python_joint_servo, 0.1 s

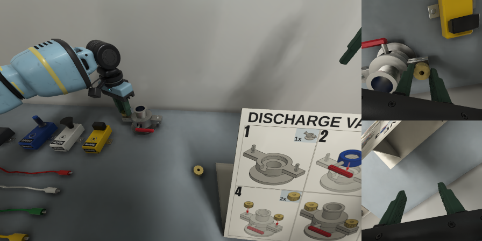R joints 156 47 -96 74 -72 115 -124, 536 -366 316, 0 0 -100, 44 90 0, 60. L joints 126 34 -91 71 94 -91 11, 631 247 77, 1 -2 -100, 44 90 -1, 29. Torso joints 339. Base. Camera 219 5 425, 73 4 -69, 6 -100 0
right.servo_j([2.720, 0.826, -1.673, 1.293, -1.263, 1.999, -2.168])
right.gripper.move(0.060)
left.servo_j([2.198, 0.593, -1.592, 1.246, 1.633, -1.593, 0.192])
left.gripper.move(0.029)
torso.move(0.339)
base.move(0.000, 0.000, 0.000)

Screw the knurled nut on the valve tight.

right.servo_j([2.728, 0.822, -1.670, 1.285, -1.262, 2.007, -2.170])
left.servo_j([2.214, 0.593, -1.606, 1.251, 1.639, -1.592, -0.248])
left.gripper.move(0.019)
torso.move(0.335)
